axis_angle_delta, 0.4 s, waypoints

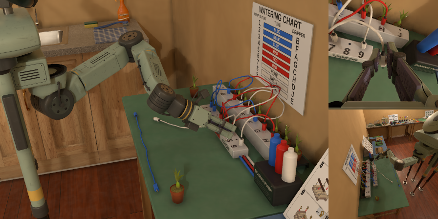R 710 -323 124, 79 -25 -55, -10 -95 29, 13. Base. Camera 133 -1215 720, 34 83 -44, 91 -41 -6

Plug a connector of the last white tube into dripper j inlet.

position: 0.6 -3.1 -0.2; rotation: 0.17 -0.90 -0.40 26.5; gripper: 0.0
base: 0.0 0.0 0.0
